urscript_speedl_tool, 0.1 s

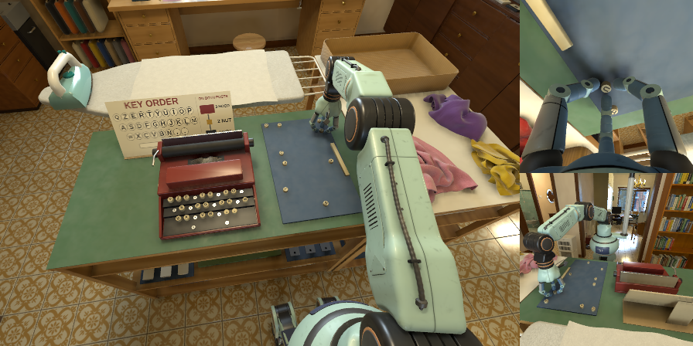R 246 670 662, 0 100 -1, -71 1 71, 24, tips 0 -20 146, 17 10 146, -17 10 146. Base. Head -8 56. Camera 1515, 0 83 56, 100 0 0

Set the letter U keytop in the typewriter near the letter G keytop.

speedl(in_tool([0.000, 0.000, 0.000, 0.00, 0.00, 0.00]), a=5)
rq_move(227)
set_thumb([0.000, 0.026, 0.000])
set_index([-0.021, -0.010, 0.000])
set_middle([0.021, -0.010, 0.000])
set_base([0.000, 0.000, 0.00])
set_head([0.00, 0.00])
